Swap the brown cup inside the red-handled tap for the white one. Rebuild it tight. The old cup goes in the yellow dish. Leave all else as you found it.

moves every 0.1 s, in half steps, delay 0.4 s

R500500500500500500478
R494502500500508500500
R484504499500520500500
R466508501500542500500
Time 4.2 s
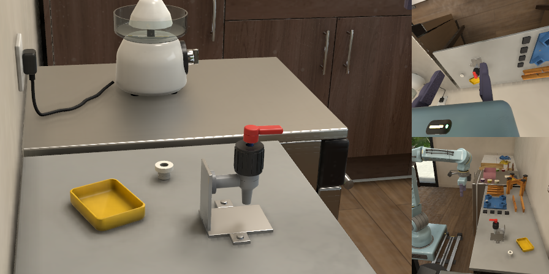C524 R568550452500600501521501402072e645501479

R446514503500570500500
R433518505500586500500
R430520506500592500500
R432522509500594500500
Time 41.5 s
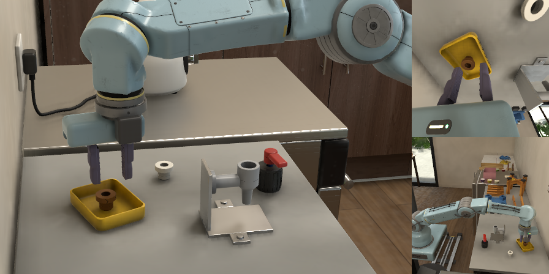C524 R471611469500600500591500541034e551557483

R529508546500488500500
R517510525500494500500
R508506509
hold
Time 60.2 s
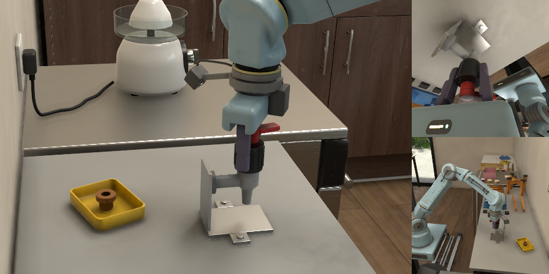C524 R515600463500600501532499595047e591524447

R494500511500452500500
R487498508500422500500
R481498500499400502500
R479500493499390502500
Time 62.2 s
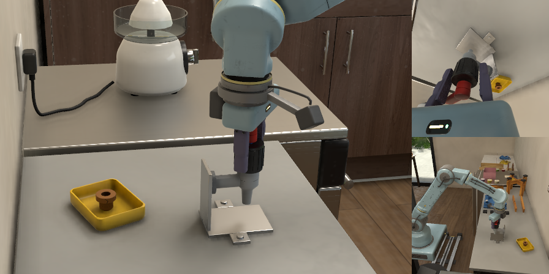C524 R512600453500600500470500405050e586520469

R518500515500394500500
R515500518500394500500
R511500518500396500500
R506500521499394502500
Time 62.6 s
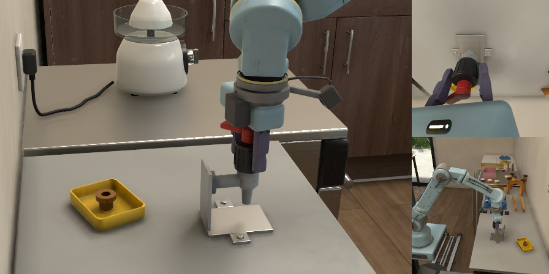C524 R517600453500600500551500414050e588517475

R501500522499398502500
R497500520500398500500
R494500519500400500500
R492500518498400499500
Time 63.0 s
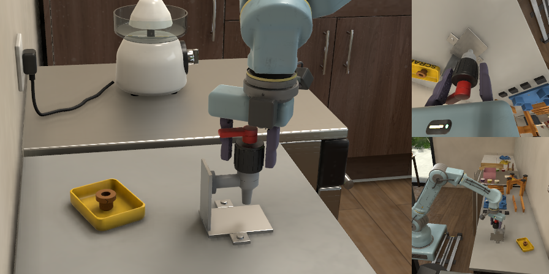C524 R520600457500600500597500476050e590516481

R488500517498398499500
R485500512500404500495
R484500503500424500500
R486500497500446500460
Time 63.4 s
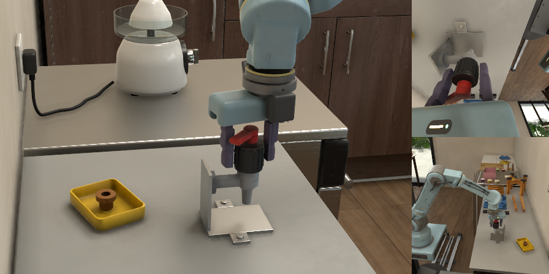C524 R519600462500600500582500558050e588517489

R493502496500472500460
R499500497500492500461
hold
hold
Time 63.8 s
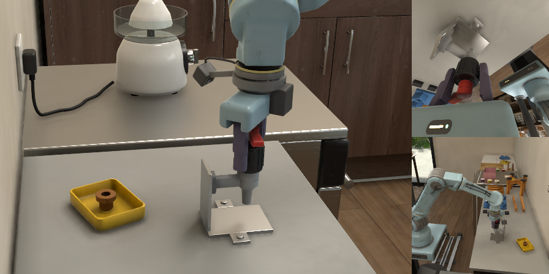C524 R516600463500600500540500592043e586519493

hold
hold
R500500500
hold
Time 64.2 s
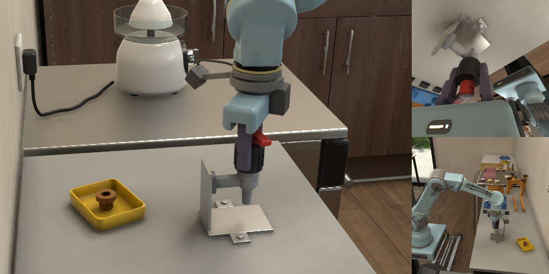C524 R515600463500600500532500595037e585520493

hold
R503500499500524500500
R508500496500550500500
R509502492500576500500
R510502489500594500500
R509502486500604500500
R507502485500604500500
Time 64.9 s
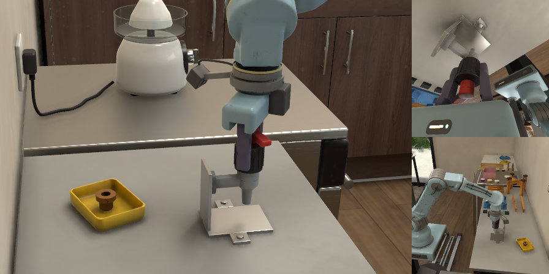C524 R516600463500600500539500592037e585519493

R503502484500606500500
R501502484501608498500
R497502484501604498500
R494502485501606498500
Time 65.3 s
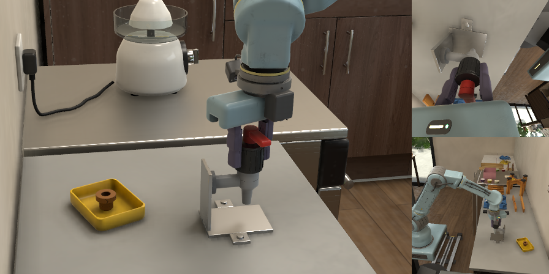C524 R518600460500600500592500540037e588517486

R492502487501606498500
R489502488501604498500
R486502491501606498500
R484502492501610498500
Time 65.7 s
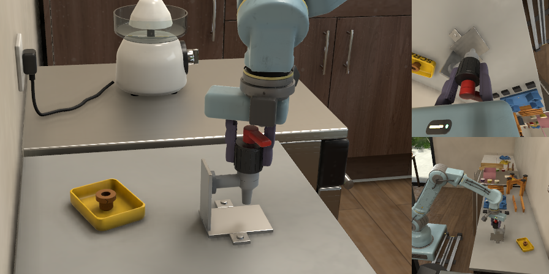C524 R518600457500600500593500462037e589516480

R482502496499610497500e487510481
R483502501499612497500
R482502504499612497500
R483502507499612497500
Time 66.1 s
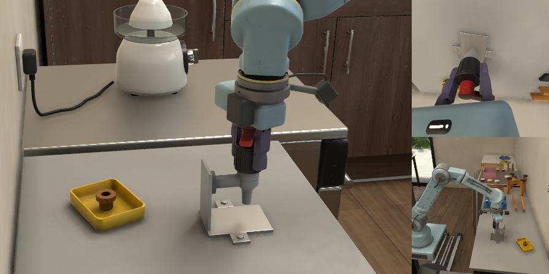C524 R515600454499600500537501407037e588518473

R486502510498612499500
R487502513498608499500
R490502516498612499500
R494502517498610499500
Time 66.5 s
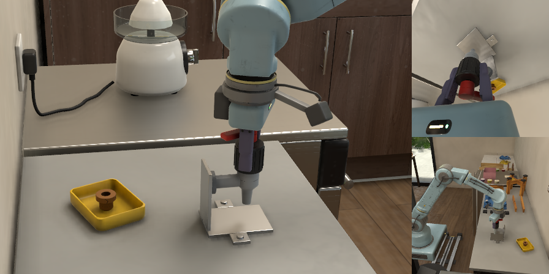C524 R512600454500600501466500406037e587519470

R498502518498612499500
R501504517498610499500
R504504518498612499500
R507504517498610499500
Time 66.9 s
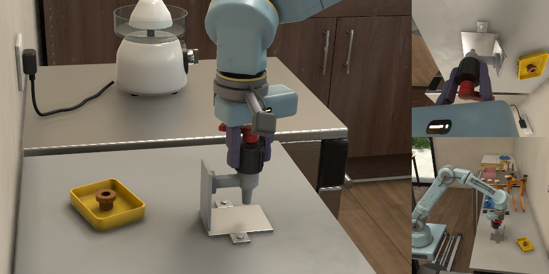C524 R509600457500600501404500473037e586521463

R510504514498610499500
R513504511499610497500
R514504509499612497500
R515504505499612497500
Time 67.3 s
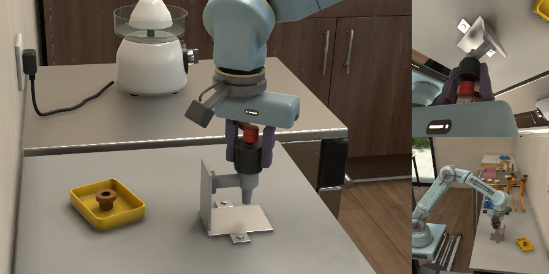C524 R510600461500600500410500544037e587522460

R514504503498600499500
R511504499498578499500
R506504500498548499500
R502504501498522499500
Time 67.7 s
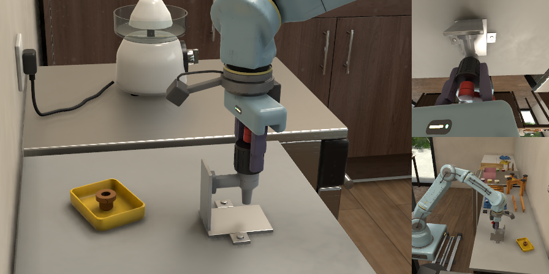C524 R513600463500600500472499596037e589522453

hold
hold
R500500500500500500500
hold
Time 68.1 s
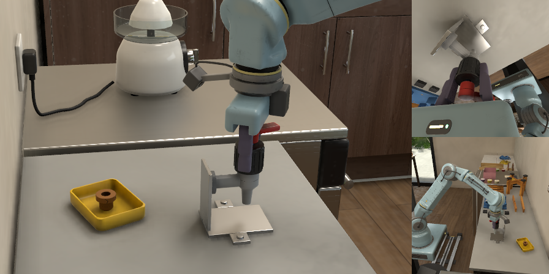C524 R515600463500600501532500595037e591524446

hold
hold
R500500500500500500513
hold
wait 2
